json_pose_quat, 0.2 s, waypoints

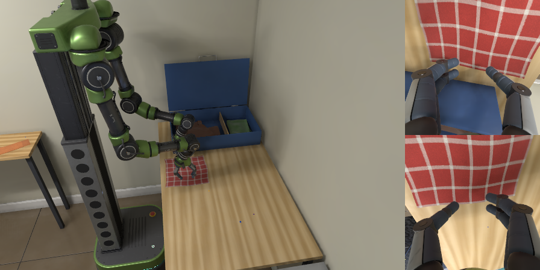R 407 -105 836, 16 0 -99, 99 1 16, 49, tips 0 -34 145, 12 32 147, -12 33 147. L 412 98 836, 15 0 -99, -99 0 -15, 49, tips 0 34 146, 12 -33 147, -12 -33 147. Base. Camera 328 -1267 1963, 12 80 -59, 99 -16 -1
{"right": {"position": [0.407, -0.105, 0.836], "rotation": [0.057, 0.703, 0.707, 0.054], "gripper": 0.049, "thumb": [0.000, -0.034, 0.145], "index": [0.012, 0.032, 0.147], "middle": [-0.012, 0.033, 0.147]}, "left": {"position": [0.412, 0.098, 0.836], "rotation": [0.055, -0.705, 0.705, -0.054], "gripper": 0.049, "thumb": [0.000, 0.034, 0.146], "index": [0.012, -0.033, 0.147], "middle": [-0.012, -0.033, 0.147]}, "base": [0.000, 0.000, 0.000]}

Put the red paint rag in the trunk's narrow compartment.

{"right": {"position": [0.407, -0.105, 0.816], "rotation": [0.022, 0.705, 0.709, 0.019], "gripper": 0.048, "thumb": [0.000, -0.033, 0.145], "index": [0.012, 0.031, 0.147], "middle": [-0.012, 0.032, 0.147]}, "left": {"position": [0.412, 0.098, 0.817], "rotation": [0.020, -0.707, 0.707, -0.020], "gripper": 0.048, "index": [0.012, -0.032, 0.147], "middle": [-0.012, -0.032, 0.147]}}
